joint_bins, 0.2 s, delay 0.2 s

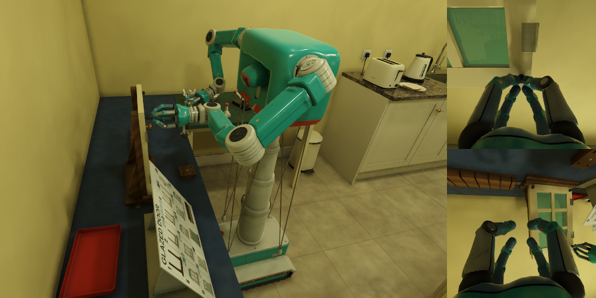R joints 35 80 -102 135 -53 -57 77, 330 -301 989, 85 29 -44, 10 73 67, 30, tips 0 -22 123, 22 0 123, 0 22 123, -22 0 123. L joints 54 30 -78 110 -33 -89 48, 528 80 1141, 100 -2 -1, 0 71 -71, 9, tips 0 11 123, 11 0 123, 0 -12 123, -10 0 123. Torso joints 611. Base. Camera 571 967 1585, -28 -79 -55, -95 29 7

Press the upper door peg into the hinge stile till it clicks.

128 128 128 128 128 128 128 62 128 128 128 128 128 128 128 128 128 128 128 128 128 128 128 128 128 128 128 0 128 126 128 126 128 128 128 130 128 131 128 128 128 128 128 128
